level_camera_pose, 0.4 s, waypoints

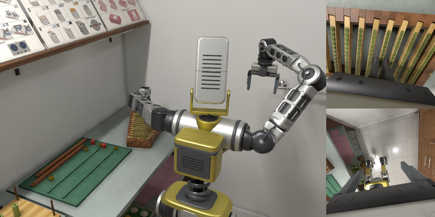R 462 526 1339, 0 100 0, 90 0 -44, 110. L -120 909 1757, 0 100 0, 14 0 99, 11. Base. Camera 960, 0 42 91, 100 1 0
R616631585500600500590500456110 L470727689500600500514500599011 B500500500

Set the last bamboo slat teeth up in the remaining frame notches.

R616632585 L470727689500600500514500599021
